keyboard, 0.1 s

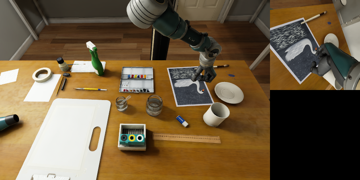R 313 600 493, -33 91 -25, 85 40 35, 13, tips 17 27 106, 18 67 107, 6 44 74, -10 41 66, -21 39 59. Base. Camera 685, -2 80 60, 100 3 0

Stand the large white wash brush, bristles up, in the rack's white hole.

> d12 f3 w11 i1 q4
